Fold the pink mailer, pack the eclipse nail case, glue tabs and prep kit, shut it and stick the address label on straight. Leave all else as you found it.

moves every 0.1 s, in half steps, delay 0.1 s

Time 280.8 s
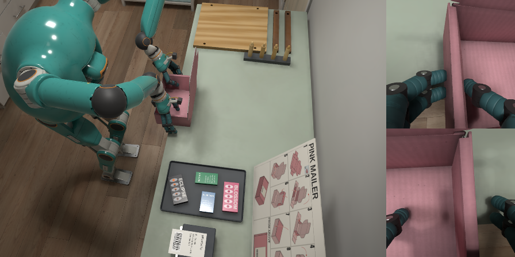C559 R473768420530595488485492401102t500439645i512558647m488558646e439665371 L477765470552581473476484404017t500523644i512489644m488489644e463669542

L499500508490506502500e490516544
Rt500506501 Le494510523
Li500512495m500510496
Rt500507501 Lt500474489i500515494m500513496
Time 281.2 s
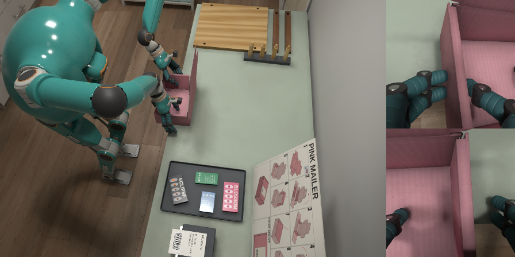C559 R473768420530595488486492401102t500439645i512558647m488558646e439665371 L477765471550580467473479406016t500522644i512490644m488490643e462671547

Rt500507502
Rt500508502 Li500516493m500514495
Lt500478490i500517493m500514494
L502500500498502500500t500486494i500512496m500510497
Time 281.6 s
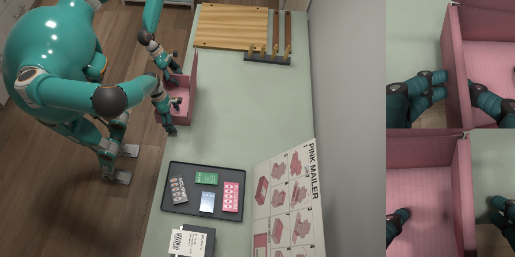C559 R473768420530595488486492401102t500439645i512558647m488558646e439665372 L476765471550580468473479406009t500517643i512491644m488491644e462671547

Rt500508501 L502500500496504501500t500488495i500511496m500509497
L502498500494504501500t500489496i500512496m500509497
Rt500508501 L500498500494504501500m500510497e492512526
L500496498494504501500e492516526
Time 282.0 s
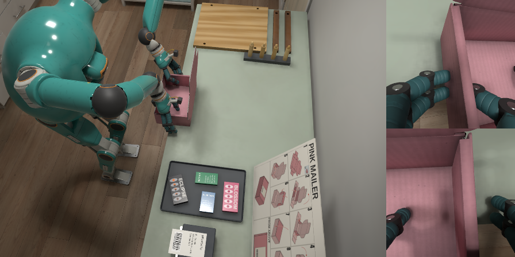C559 R473768420530595488486492401100t500441645i512558647m488558646e439665372 L477765471549579464471476407006t500515643i512493644m488493644e461673551

L500496500494504501500t500485494i500512495m500510497e492512522
L500496500e492514524
L502494500496504499500e492508522
L500498500494504501500t500483493i500513495m500511496e493500516
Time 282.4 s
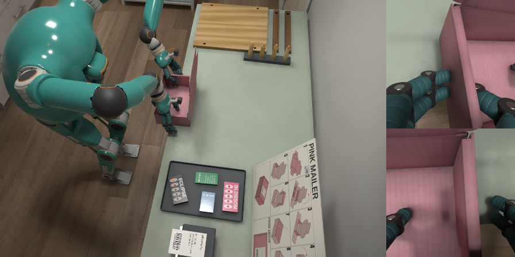C559 R473768420530594488485492401099t500442645i512558647m488558646e439665372 L477764471548578461469473409006t500516644i512493645m488493645e460675555

Rt500505502
hold
L500498500
hold
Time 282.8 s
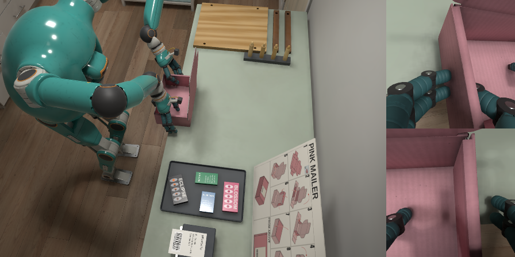C559 R473768420530595488486492401099t500442646i512558647m488558646e439665371 L477764471547578459468471410006t500516645i512493646m488493646e459675556

hold
hold
Rt500504500 L500496498
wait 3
Rt500503501 L498496498502498500500
L498498498506496499500
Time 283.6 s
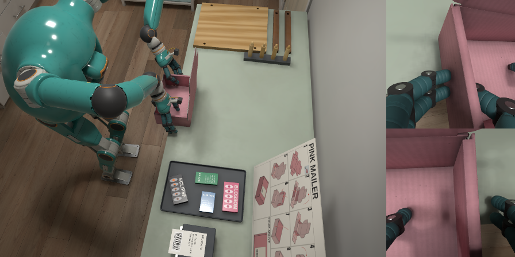C559 R473768420530595488485492401099t500442645i512558647m488558646e439665371 L477764471548578460469472409006t500516645i512493646m488493646e460675555

L499498496508494499500
Rt500503501 L499498496510494498500t500483492m500511495
L499498494512492498500t500481490i500515492m500514493
R497508494 L501500494512490498500t500479488i500518491m500516492
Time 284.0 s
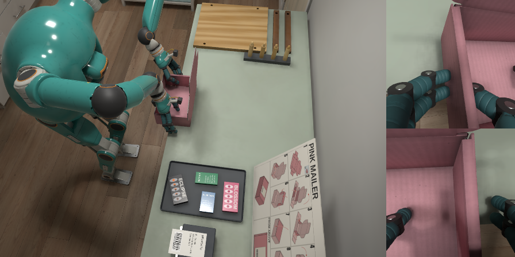C559 R473768420530595488485492401099t500442646i512558647m488558646e439665371 L476764471550581469474480406005t500515645i512493646m488493646e462674548

R493486495t500502501 L501502494514490498500t500477487i500520490m500518491
R489456498 L499504494514490498500
R489416504t500499500 L497506496514492498500t500483491i500515492m500514493
R484400511501506504500t500498499e465432496 L498506498512492498500t500486493i500513493m500512494e509496458
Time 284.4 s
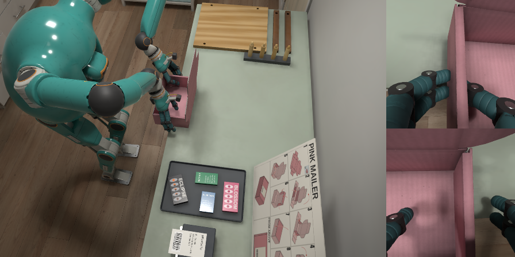C559 R471758420530594486485490402098t500443646i512558647m488558646e436659370 L477764470554582481480490402004t500514644i512493646m488493646e465673539

R487416531508528513500e482452511 L498510498510492500500t500484493i500514493m500513494
R493442552514548524500t500498499e503478530 L500512498508494501500t500482491i500516491m500515492
R499468563517558529500t500499500 Lt500479490i500518490m500518491
R501484565519560529500 Lt500478489i500519490
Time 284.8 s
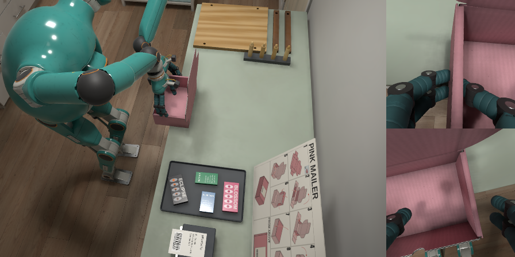C559 R469745430511599488456494410100t500441645i512558647m488558646e435652376 L476764469555582488484496401004t500514643i512493645m488493645e466672533

R501492565519562529500 Lt500479489m500519491
R504494566519560527500
R506502578519554525500
R505508588516546522500
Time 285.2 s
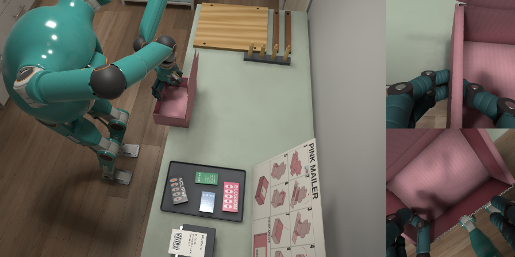C559 R469744446488599502423492437100t500441646i512558647m488558646e441659383 L476765469555582488484496401003t500513643i512493645m488493645e466672533

R506512580511532514500
R507514562505518507500
R504510534
R502504510502502500500
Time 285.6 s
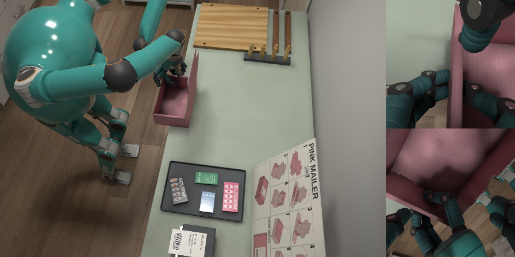C559 R469746460482598509414488450100t500441646i512558647m488558646e445664393 L476765469555582488484496401003t500513643i512493645m488493645e466672533

hold
hold
hold
R504516497500502500500
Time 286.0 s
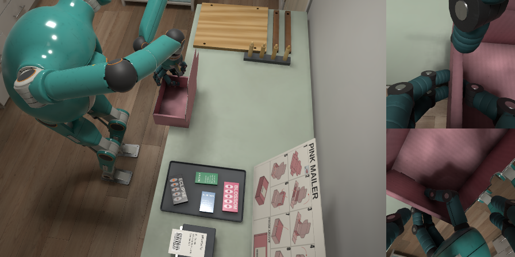C559 R469746460482598509414489451100t500441646i512558647m488558646e445664392 L476765469555582488484496401003t500513643i512493645m488493645e466672533

R506530497500504500500e502508502
R503532495
R501524494
R499520492
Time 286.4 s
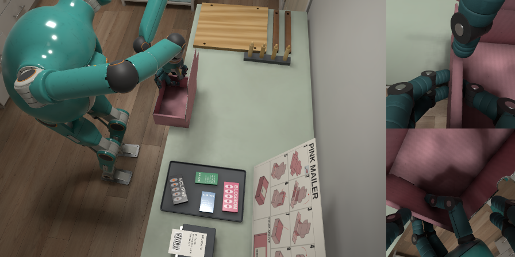C559 R470750459484598511413491452099t500441645i512558647m488558646e445665392 L476765469555582488484496401003t500514643i512493645m488493645e466672533

hold
hold
R501516496 Lt500480490i500520489m500519490
hold
R501522494
